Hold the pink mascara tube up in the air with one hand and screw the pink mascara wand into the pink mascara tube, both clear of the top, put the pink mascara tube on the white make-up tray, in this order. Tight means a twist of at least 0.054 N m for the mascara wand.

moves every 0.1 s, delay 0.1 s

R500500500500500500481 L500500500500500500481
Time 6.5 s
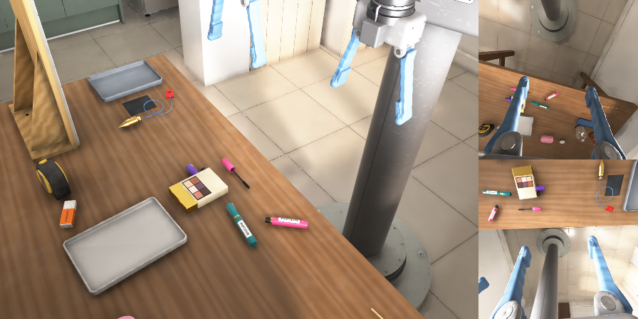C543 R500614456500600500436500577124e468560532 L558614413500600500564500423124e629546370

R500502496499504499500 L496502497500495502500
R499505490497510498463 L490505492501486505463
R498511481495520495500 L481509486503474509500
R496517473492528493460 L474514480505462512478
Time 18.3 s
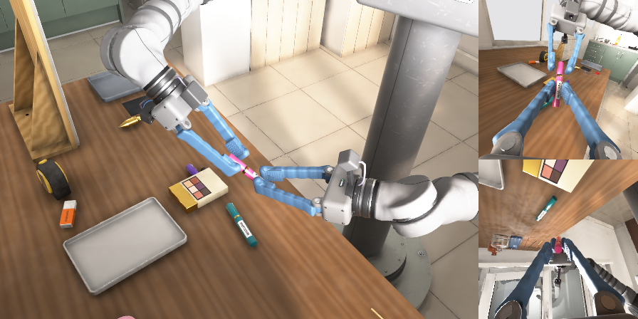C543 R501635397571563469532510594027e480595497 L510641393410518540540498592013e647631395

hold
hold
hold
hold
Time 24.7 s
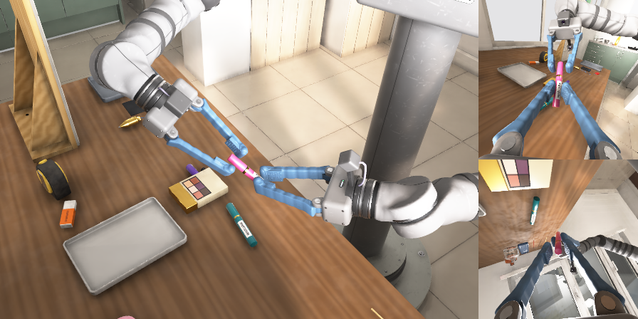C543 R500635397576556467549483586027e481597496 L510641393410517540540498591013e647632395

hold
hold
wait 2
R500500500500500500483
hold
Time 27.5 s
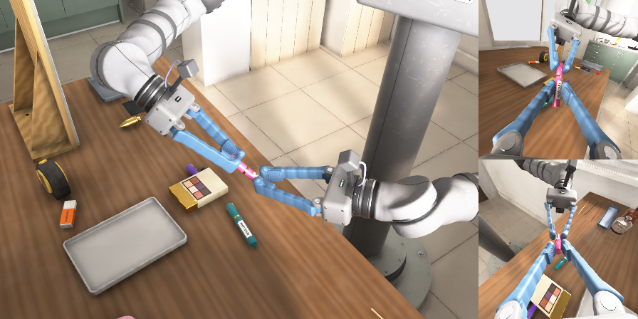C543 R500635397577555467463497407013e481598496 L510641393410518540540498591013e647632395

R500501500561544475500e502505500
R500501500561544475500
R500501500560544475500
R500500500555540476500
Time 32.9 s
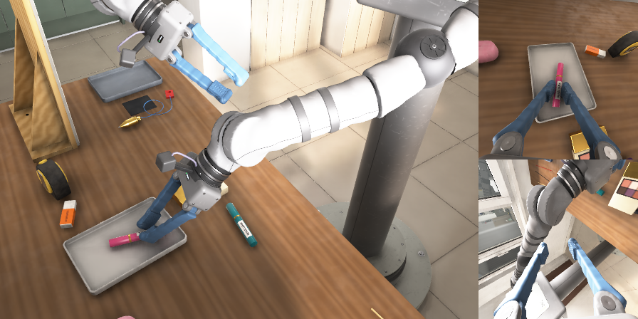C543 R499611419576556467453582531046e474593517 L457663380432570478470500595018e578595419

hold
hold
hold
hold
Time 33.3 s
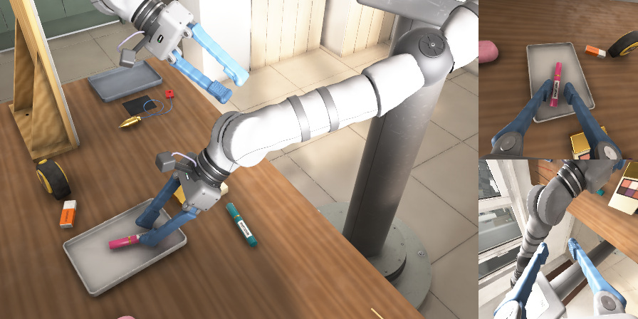C543 R499611419576556467453582531046e474593517 L457663380432570478470500595026e578595419

L501492500
L502482500500500500519
L506465502
L512453504e531488445
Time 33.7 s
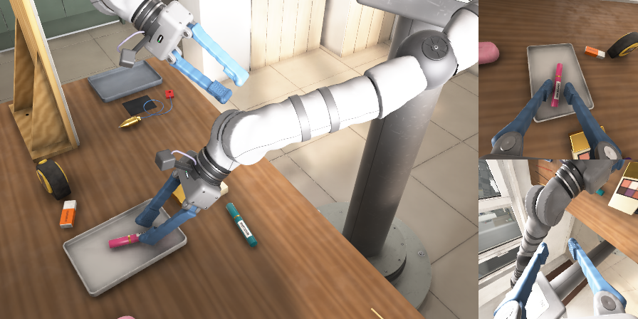C543 R499611418576556467453582531046e474593517 L457660380432570478469500595026e582596413

L521445507500500500500e536480439
L529446509e537475442
L531454510
L528464509
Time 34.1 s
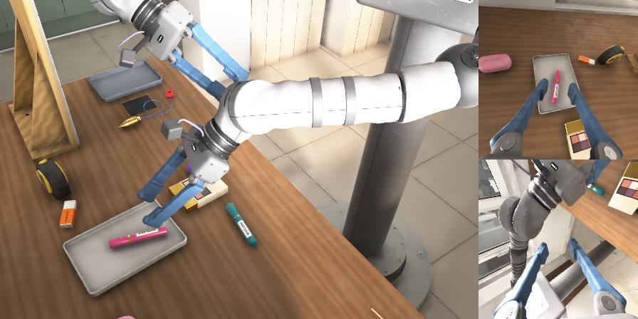C543 R499611419576556467453582531046e474593518 L463644382431569477469500595045e592590395

L519477507
L511487504
hold
L501498501500500500500
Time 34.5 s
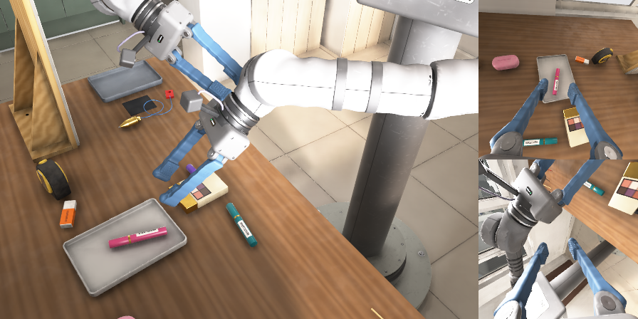C543 R499611419576556467453582531046e474593518 L469636384432570478469500595045e597587390

L500499500
hold
hold
hold
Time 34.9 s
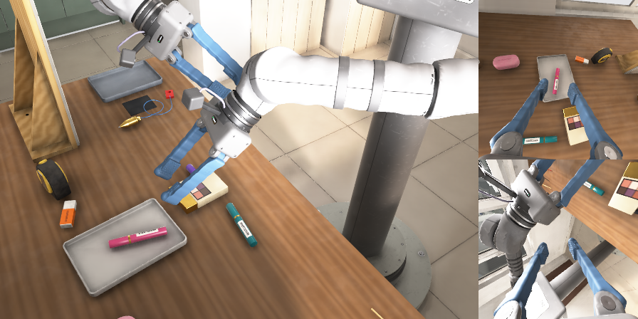C543 R499611419576556467453582531046e474593517 L469636384432569478469500595045e597587390

hold
hold
hold
hold
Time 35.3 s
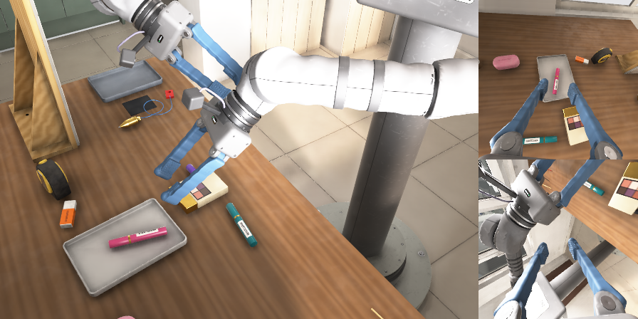C543 R499611419576556467453582531046e474593517 L469636384432569478469500595045e597587390

done
